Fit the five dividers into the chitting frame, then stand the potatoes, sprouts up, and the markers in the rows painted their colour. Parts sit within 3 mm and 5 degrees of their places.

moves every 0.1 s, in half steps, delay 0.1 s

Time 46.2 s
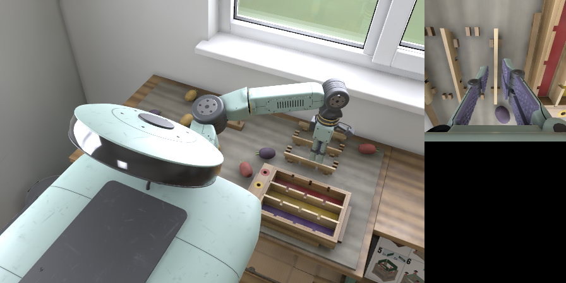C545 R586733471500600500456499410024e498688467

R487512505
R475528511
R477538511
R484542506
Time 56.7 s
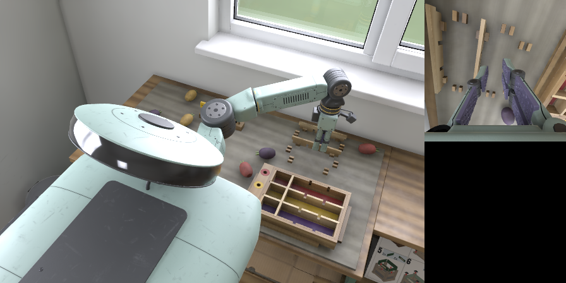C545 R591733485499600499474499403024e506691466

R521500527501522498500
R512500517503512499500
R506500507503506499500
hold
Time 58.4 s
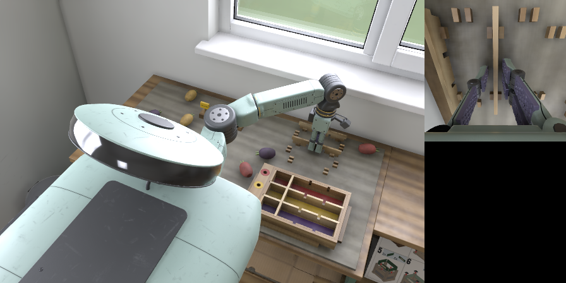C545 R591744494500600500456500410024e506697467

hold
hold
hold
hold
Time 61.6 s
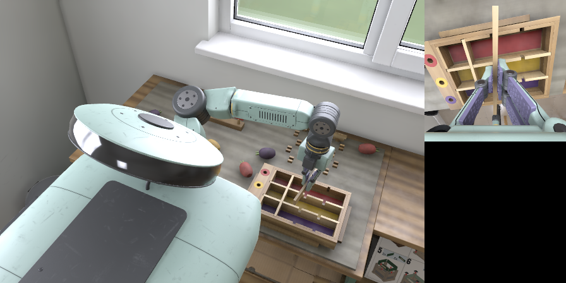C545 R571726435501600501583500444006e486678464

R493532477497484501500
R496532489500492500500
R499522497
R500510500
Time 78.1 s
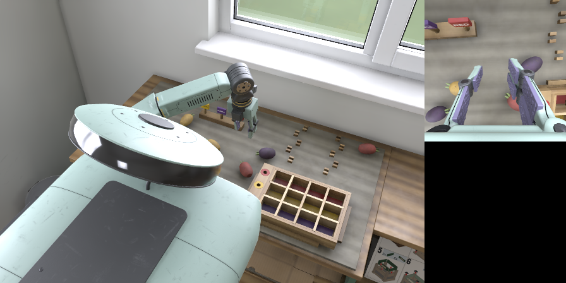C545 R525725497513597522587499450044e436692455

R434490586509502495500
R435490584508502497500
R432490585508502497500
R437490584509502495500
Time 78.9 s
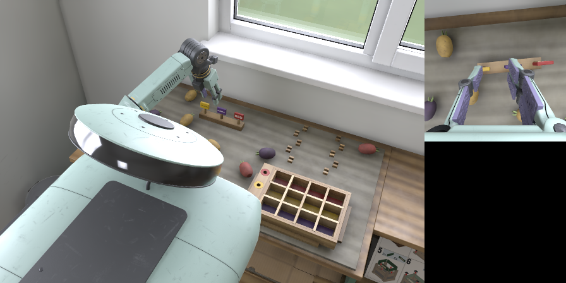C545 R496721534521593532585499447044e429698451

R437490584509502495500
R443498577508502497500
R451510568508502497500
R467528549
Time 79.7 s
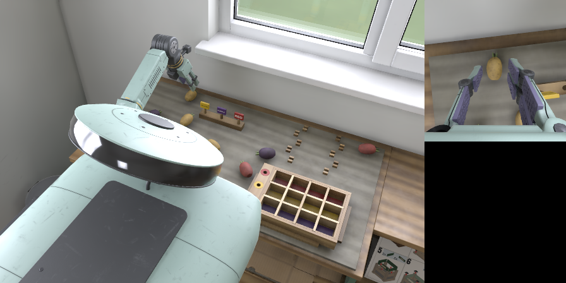C545 R476728560526588539584500445044e434703455

hold
hold
hold
R502518501500500500506
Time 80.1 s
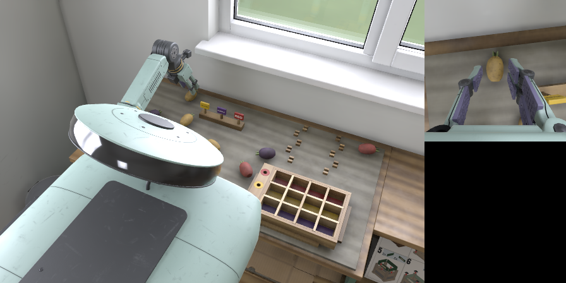C545 R476731561526588539584500445044e433705455

R503538503
R504546506
R505542509
R506534507e505524504
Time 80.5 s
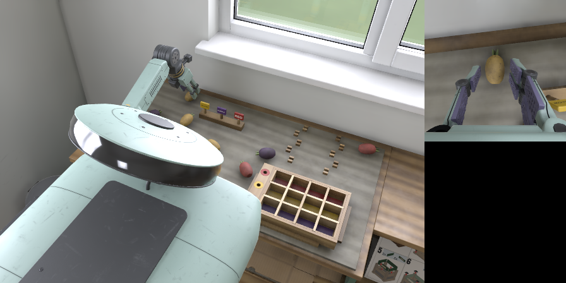C545 R477738561526588539584500445050e433708455

R505524504
R502512501
R500502500
hold
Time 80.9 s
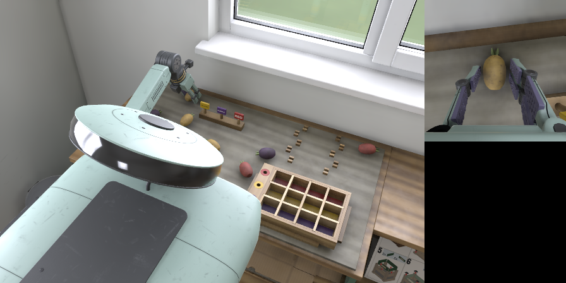C545 R478743562526588539584500445050e433712456

hold
R500500500500500500476
hold
hold
hold
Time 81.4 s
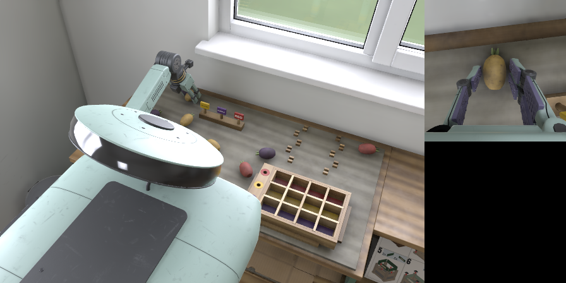C545 R478743562526588539584500445045e433712456

hold
hold
hold
hold
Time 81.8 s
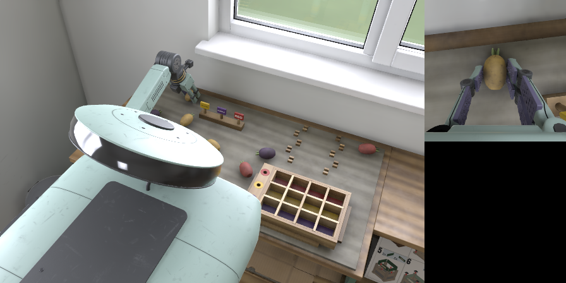C545 R478743562526588539584500445040e433712456

R498490499500502500500
R496474494500506500500
R491470485500516500500
R485478475500528500500
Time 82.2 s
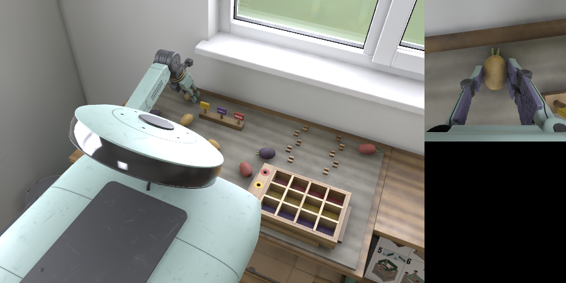C545 R477741562527588539583500444039e433711455

R481488469500536500500
R481490465500538500500
R481490465498538499500
R478490466498538499500
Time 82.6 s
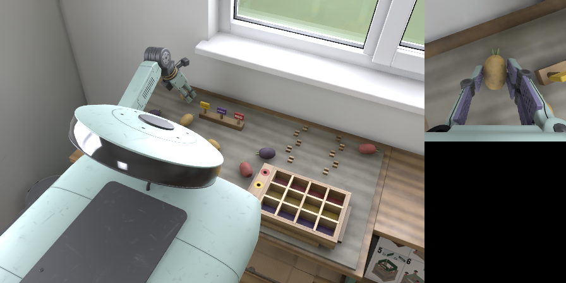C545 R474737556535588532567501425039e430711453

R480490467500538500500
R480490467500538500500
R478490466499536502500
R478490466499536502500
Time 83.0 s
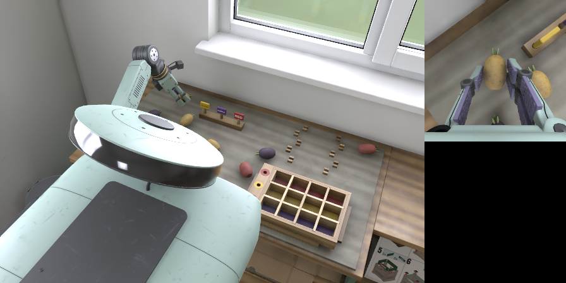C545 R469735548543588520542500409039e428711451

R478490466498538499500
R480490467498538499500
R480490467500538500500
R479490464500538500500
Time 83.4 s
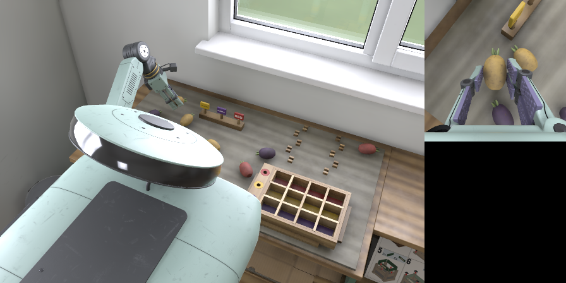C545 R464733540547588507515500401039e428709451

R478490466500538500500e500474500
R478490466499538502500e500464496
R478490466499538502500e502460496
R478490466498538499500e504462495
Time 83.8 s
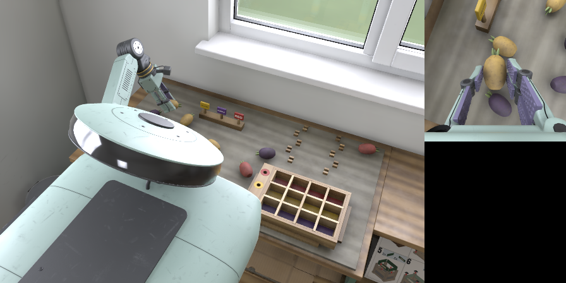C545 R459730533546588494485501401039e427704451

R478490466498536499500e503464495
R479492468500536500500e503472497
R481502469499534502500e502478496
R483516475499528502500e497484492
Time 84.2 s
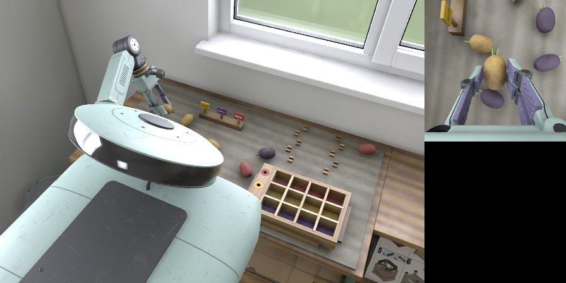C545 R455729525543588481458501409039e427697449

R487528481500522500500e493494492
R491542487500516500500e491502491
R495548491500508500500e489502491
R498544495500504500500e492502494
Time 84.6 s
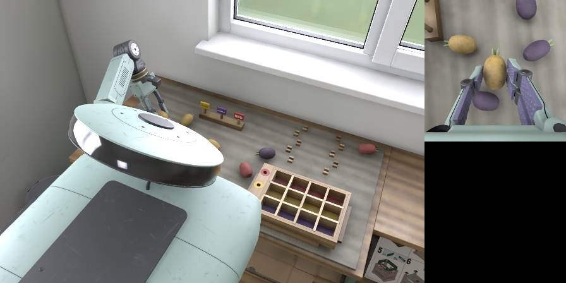C545 R452735521539588473443500418039e426695448

R498532499
R500522500
R500512500
R498504499
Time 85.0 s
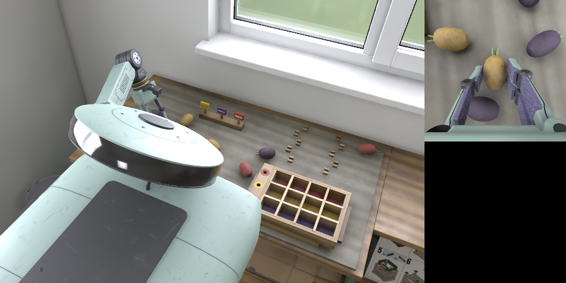C545 R452742520538588473441500419039e425697447

hold
hold
hold
R502500501500500500510
hold
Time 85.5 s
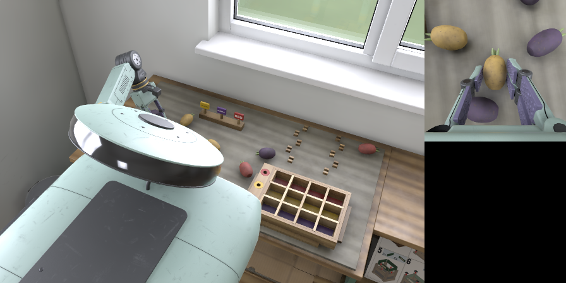C545 R451743520538588473442500419039e424697447

hold
hold
hold
hold
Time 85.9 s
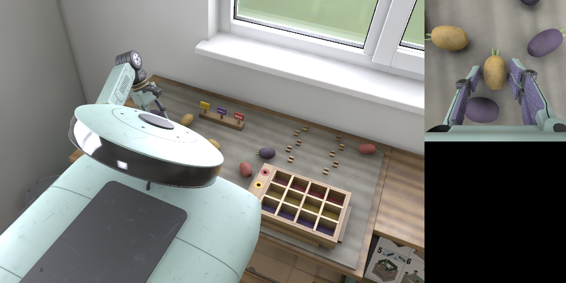C545 R452743520538588473442500419050e424697447

R500490500
R500472500501500503500
R503464499507498510500
R506470496512498517500
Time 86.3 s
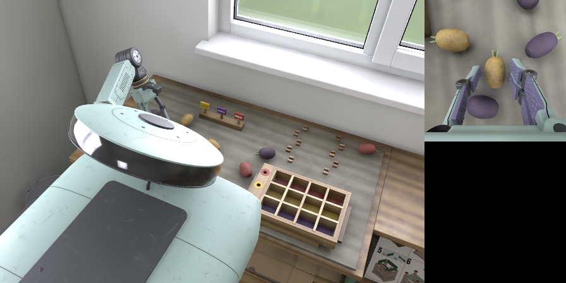C545 R452739520537589474442500419050e425695447

R509480495516498523500
R509492495519496526500
R510496493520496529500
R510496493520496529500
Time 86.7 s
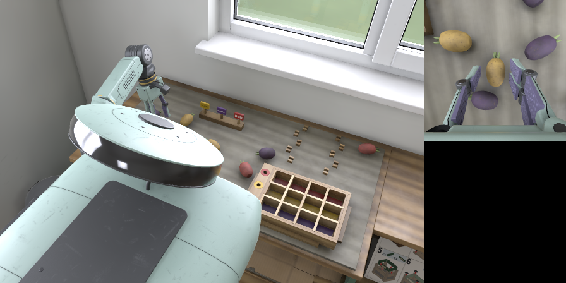C545 R454736519520597486444500417050e421687441

R511498494520496529500
R511498494519496531500e493480481
R510496493519496531500e492494488
R510496493519496531500e496498494
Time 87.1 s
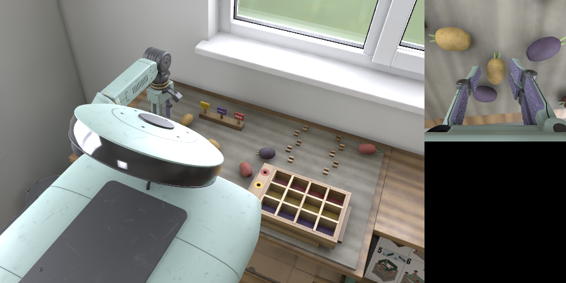C545 R456735518497600502446500416050e420680435

R511496494520496533500e501496498
R511496494519496531500e505498504
R511496494519496531500e512490508
R510496493518496533500e512496512
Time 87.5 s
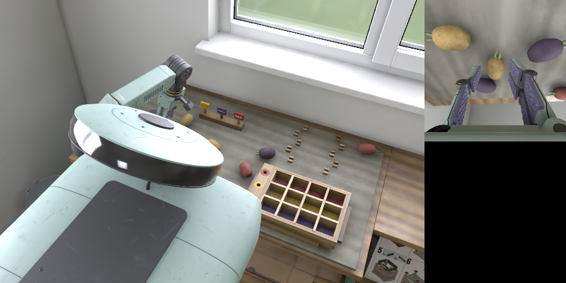C545 R458734516473595516449500414050e420679435

R511496494518496533500e516500518
R511496494518496533500e524490520
R510498493516496532500
R511498494517496530500
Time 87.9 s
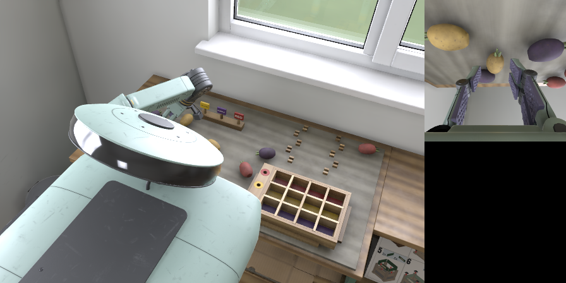C545 R461733515450582528451500413050e423678437

R509506495513496524500
R503516497505498513500
R501518498
R500510500
